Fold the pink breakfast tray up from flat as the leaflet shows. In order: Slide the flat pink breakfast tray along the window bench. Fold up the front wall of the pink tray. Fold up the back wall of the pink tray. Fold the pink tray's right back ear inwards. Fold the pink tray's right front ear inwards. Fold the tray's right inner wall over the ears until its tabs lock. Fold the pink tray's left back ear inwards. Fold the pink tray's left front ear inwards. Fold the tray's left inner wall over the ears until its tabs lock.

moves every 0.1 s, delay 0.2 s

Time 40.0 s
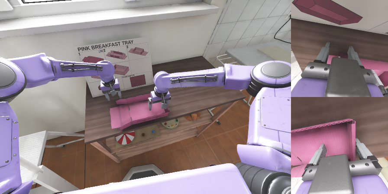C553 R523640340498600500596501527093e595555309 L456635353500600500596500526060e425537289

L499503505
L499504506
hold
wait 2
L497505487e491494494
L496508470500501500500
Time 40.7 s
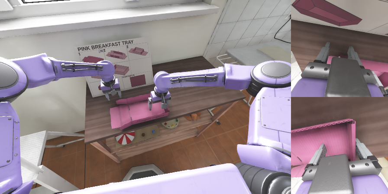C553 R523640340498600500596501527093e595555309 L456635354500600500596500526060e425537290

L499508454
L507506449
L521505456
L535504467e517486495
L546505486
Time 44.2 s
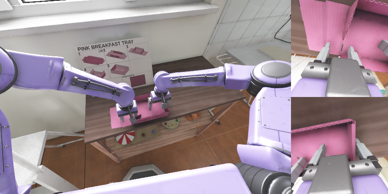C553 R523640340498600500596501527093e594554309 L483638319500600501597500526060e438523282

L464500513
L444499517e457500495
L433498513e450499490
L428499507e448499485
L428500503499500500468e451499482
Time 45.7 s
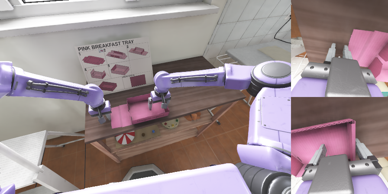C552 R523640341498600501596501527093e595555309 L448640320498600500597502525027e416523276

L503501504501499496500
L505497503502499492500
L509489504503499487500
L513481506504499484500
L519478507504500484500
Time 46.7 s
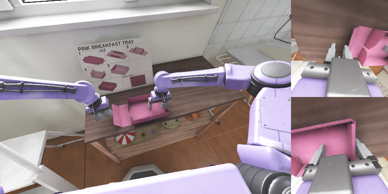C552 R523640340498600500596501527093e595555309 L453633321516599505595483526028e405523269

L495523501496500513500
L508512505498500507500
L512500506500500499500
L512496506502500492500
L509491507504500486500
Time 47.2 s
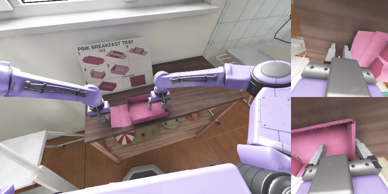C552 R523640340498600501596501527093e594555309 L448640320499600500596501527027e416522276

L510487507505500481500e455511480
L514487508506500478500
L517490508506500476500
L522494509506500476500
L525497510506500476500
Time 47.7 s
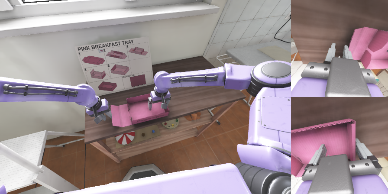C552 R523640340498600500596501527093e595555309 L453636321520598506594479526028e405525271

L528492511506500477500
L529484512506500479500
L530478512504500484500
L531477512502500490500
L532480512e510496510
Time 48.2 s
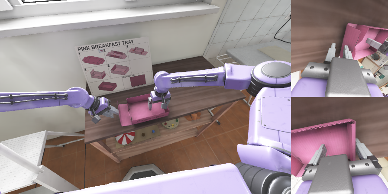C553 R523640340498600500596501527093e595555309 L464631324550585514582448522028e390537266

L533485513
L534493512
L532501512500500500500
L524509510499500504500
L515514507497500509500
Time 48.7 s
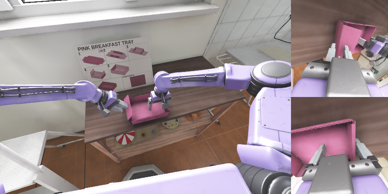C553 R523640340498600500596501527093e595555309 L477624328555582515579443522028e394536270

L508516505496500516500
L503516504494500520500
L502516504494500522500
L501516503493500523500e556484514
L498516503494499523500e553489512
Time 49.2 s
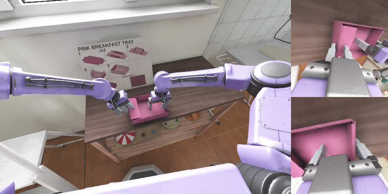C552 R523640340498600500596501527093e595555309 L483628329540591511588459524028e409529278

L495515502494500522500e549493510
L491509501494500521500e543494506
L489503500494500520500e537494502
L489497500496500515500
L489494500497500510500
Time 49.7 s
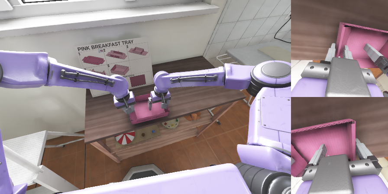C553 R523640340498600500596501527093e594555309 L482633329510599503596490526028e430524282

L488493500
L487496500
L489502500
L492507501
hold
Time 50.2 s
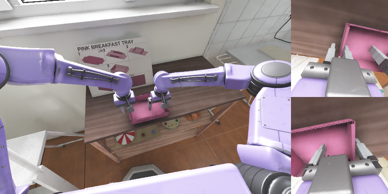C553 R522640340498600500596502527093e594554309 L478631328498600500596502527029e436522281

L494509502
hold
hold
L500508503499500501500
L505508505499500500500
L507514505
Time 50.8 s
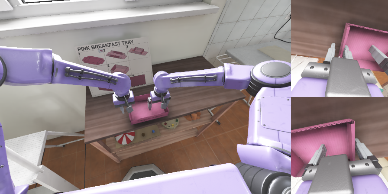C552 R522640341498600501596501527093e594555310 L478631328500600501596500527029e435522281

L507517506
L504517504500500500500
L500513503500500501500
L493505501498500506500
L489497500497500511500
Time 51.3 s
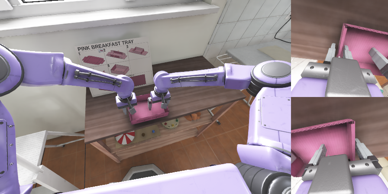C553 R523640340498600500596501527093e594554309 L481636328500600500596500527028e438524284

L491491501498500508500
L495488501499500502500
L497487502501500495500
L498487502501500493500e477493493
L497492502501500494500
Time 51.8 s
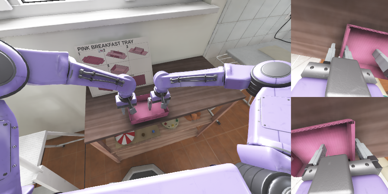C553 R522640340498600500596501527093e594554309 L478634328492600498596508526028e441523283

L496496502
L496503502
L496508502
L496513502
L496518502
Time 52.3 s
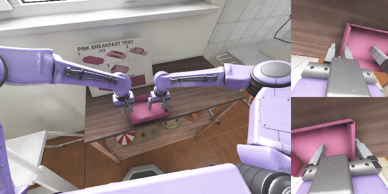C553 R522640340498600500596501527093e594554309 L478631327499600500596501527029e435522281

L496520502
L496520502
hold
hold
hold
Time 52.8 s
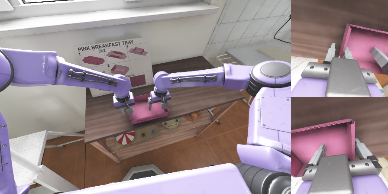C552 R522640341498600501596501527093e594555310 L478634328500600501596500526029e435523283

L497510502
R502517502 L500504503
R501510502 L503500504
R501499501 L506496504499500501540
R504484502500500497500e502491497 L507488505500500500540
R508466503500500498500e508485492 L506478503500500499540
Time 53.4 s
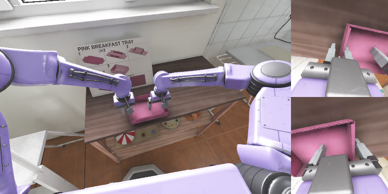C553 R523640340499600500596501527093e594554309 L478633328499600500596501527028e436523282

R512449504e514480487 L503466501500500499526
R517440503e517476483 L501457498
R520437504e518476481 L497451498
R523438506500500500500e519478479 L493449498
R524444507e517482480 L489451498
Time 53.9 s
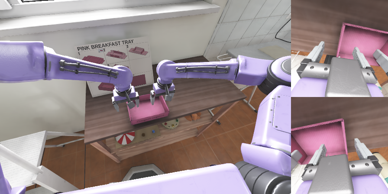C553 R527624341500600500596500527094e598548305 L480621328500600500596500527094e435519277

R525452507e516487482 L486456496
R521466505 L487467496
R516478504 L490479497
R509490502 L494490499
hold
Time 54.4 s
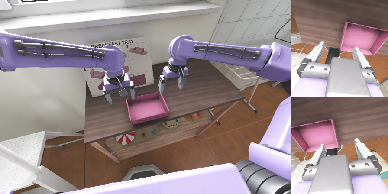C553 R536603343500600500596500527094e605541297 L476603327500600500596500526094e429512268

hold
hold
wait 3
R500500499 L501500498
R500499498 L501499497
hold
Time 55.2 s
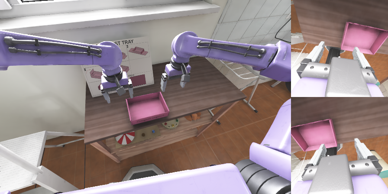C553 R538601343500600500596500527094e606541295 L475601326500600500596500527094e428511266

R500499498
hold
hold
hold
hold
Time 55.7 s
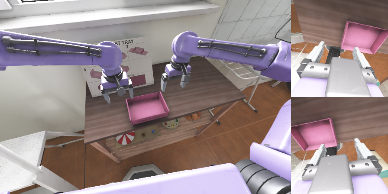C553 R538601343500600500596500527094e607540295 L475601326500600500596500527094e428511266

hold
hold
hold
hold
hold
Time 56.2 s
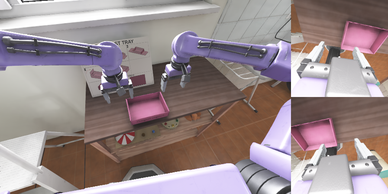C553 R538601343500600500596500527094e607540295 L475601326500600500596500527094e428511266

done
